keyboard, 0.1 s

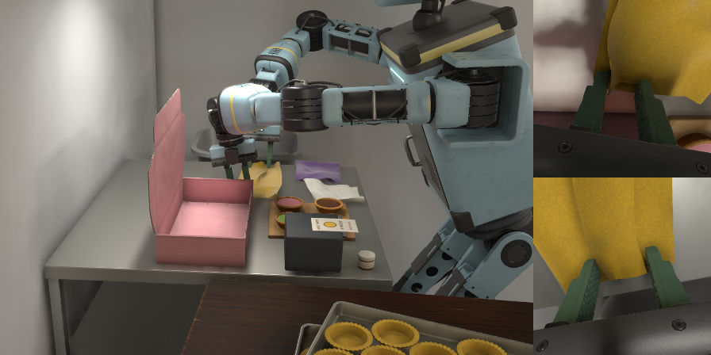R -4 566 1642, 0 100 1, -100 0 3, 44. L -48 561 1418, 21 97 -11, 98 -21 -4, 26. Base. Camera 580, 1 35 94, 100 -3 0

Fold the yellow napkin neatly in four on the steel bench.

R> f1
